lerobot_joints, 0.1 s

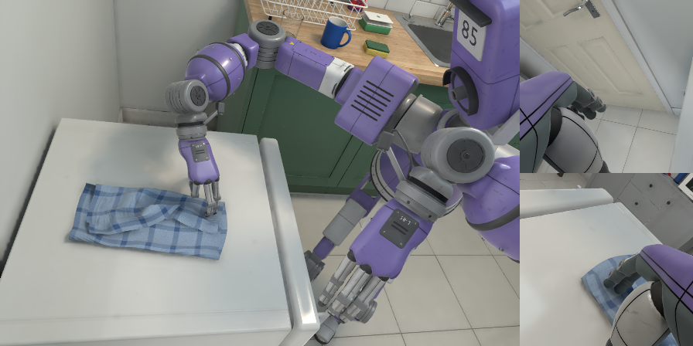R joints -30 92 57 98 125 -63 -66, 443 -379 864, 2 4 -100, 43 90 4, 95, tips 15 -10 123, 23 99 125, 7 101 125, -10 40 66. L joints 143 17 -80 98 -106 96 -102, 531 -34 1069, 0 0 -100, -100 0 0, 96, tips 15 12 123, 21 -106 124, 4 -106 125, -13 -107 122. Torso joints 322. Camera 872 -68 1510, -64 -29 -71, -59 77 23
{"right_j1.pos": -30.1, "right_j2.pos": 91.6, "right_j3.pos": 56.9, "right_j4.pos": 97.8, "right_j5.pos": 125.5, "right_j6.pos": -63.3, "right_j7.pos": -66.1, "right_grip.pos": 99, "right_thumb_x.pos": 14.7, "right_thumb_y.pos": -9.5, "right_thumb_z.pos": 123.3, "right_index_x.pos": 23.4, "right_index_y.pos": 99.3, "right_index_z.pos": 125.0, "right_middle_x.pos": 6.5, "right_middle_y.pos": 100.9, "right_middle_z.pos": 125.1, "right_ring_x.pos": -10.0, "right_ring_y.pos": 40.2, "right_ring_z.pos": 65.9, "left_j1.pos": 142.8, "left_j2.pos": 17.0, "left_j3.pos": -80.5, "left_j4.pos": 97.5, "left_j5.pos": -106.2, "left_j6.pos": 96.2, "left_j7.pos": -101.8, "left_grip.pos": 100, "left_thumb_x.pos": 15.0, "left_thumb_y.pos": 12.0, "left_thumb_z.pos": 123.1, "left_index_x.pos": 21.1, "left_index_y.pos": -105.7, "left_index_z.pos": 124.2, "left_middle_x.pos": 4.0, "left_middle_y.pos": -106.2, "left_middle_z.pos": 125.3, "left_ring_x.pos": -12.5, "left_ring_y.pos": -106.9, "left_ring_z.pos": 121.5, "t1.pos": 322.4}

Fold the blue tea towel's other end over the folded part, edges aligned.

{"right_j1.pos": -30.2, "right_j2.pos": 91.9, "right_j3.pos": 56.7, "right_j4.pos": 98.1, "right_j5.pos": 125.5, "right_j6.pos": -62.7, "right_j7.pos": -65.9, "right_grip.pos": 99, "right_thumb_x.pos": 14.6, "right_thumb_y.pos": -12.0, "right_thumb_z.pos": 122.4, "right_index_x.pos": 23.4, "right_index_y.pos": 101.2, "right_index_z.pos": 125.5, "right_middle_x.pos": 5.5, "right_middle_y.pos": 107.9, "right_middle_z.pos": 125.0, "right_ring_x.pos": -9.9, "right_ring_y.pos": 40.2, "right_ring_z.pos": 66.0, "left_j1.pos": 142.8, "left_j2.pos": 17.0, "left_j3.pos": -80.5, "left_j4.pos": 97.5, "left_j5.pos": -106.2, "left_j6.pos": 96.2, "left_j7.pos": -101.8, "left_grip.pos": 100, "left_thumb_x.pos": 15.0, "left_thumb_y.pos": 12.0, "left_thumb_z.pos": 123.1, "left_index_x.pos": 21.1, "left_index_y.pos": -105.7, "left_index_z.pos": 124.2, "left_middle_x.pos": 4.0, "left_middle_y.pos": -106.2, "left_middle_z.pos": 125.3, "left_ring_x.pos": -12.6, "left_ring_y.pos": -106.9, "left_ring_z.pos": 121.5, "t1.pos": 322.4}
